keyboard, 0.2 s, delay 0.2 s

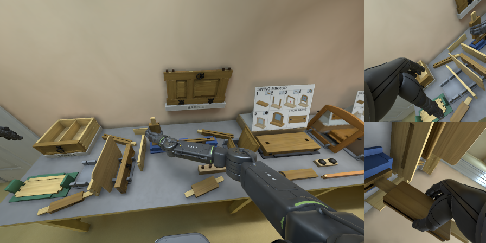R -158 545 489, -8 27 96, -99 6 -10, 53, tips 11 7 104, 17 73 106, 3 73 105, -10 73 102, -24 75 92. L -492 284 185, 0 100 0, 9 0 -100, 81, tips 13 10 103, 18 -89 104, 3 -90 105, -11 -90 102, -24 -88 86. Base. Head -5 43. Camera 715, 0 68 73, 100 0 0

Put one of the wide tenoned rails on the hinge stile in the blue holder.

R> f7 x15
